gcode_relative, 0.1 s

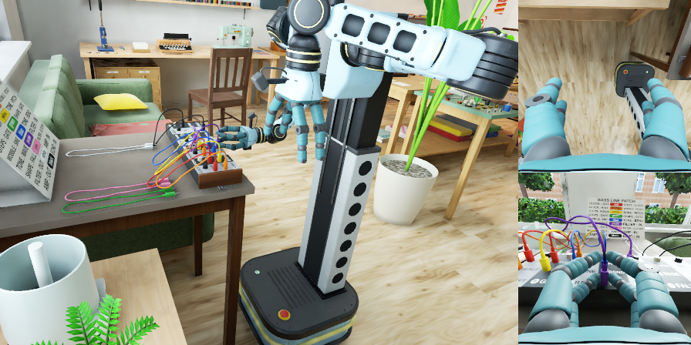R 308 -178 77, 100 0 2, 0 -100 5, 3, tips 19 -10 130, 19 9 130, -19 12 131, -19 -13 131. L 367 363 291, 0 0 -100, 0 -100 0, 112, tips 19 66 131, 19 -66 131, -19 -66 131, -19 66 131. Base. Camera 699 867 525, -42 -79 -46, -90 43 8

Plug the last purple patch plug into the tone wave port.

T1 G91 G1 X-0.3 Y0.3 Z1.6 A0.0 B0.0 C0.0 S21.2
T1 M100 (index) 0.0 2.6 -0.3
